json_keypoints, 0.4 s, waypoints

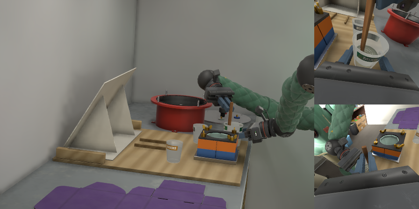R 620 -453 158, -18 91 -37, 98 20 0, 11. L 601 -449 50, 82 -47 -32, -50 -87 0, 68. Base. Camera 1299 1448 576, -20 -96 -21, -98 19 7
{"right": {"points": [642.3, -562.1, 202.7, 605.4, -455.9, 158.0, 635.5, -449.9, 158.1]}, "left": {"points": [503.0, -392.3, 89.2, 579.4, -486.9, 50.2, 623.3, -411.1, 50.4]}, "base": [0.0, 0.0, 0.000]}

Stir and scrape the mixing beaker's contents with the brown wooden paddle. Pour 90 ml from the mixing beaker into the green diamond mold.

{"right": {"points": [604.0, -605.0, 202.9, 572.2, -497.8, 158.3, 591.9, -493.8, 158.3]}, "left": {"points": [501.4, -392.6, 91.0, 578.4, -485.8, 51.4, 620.5, -413.1, 51.4]}, "base": [-0.2, 0.1, 0.001]}
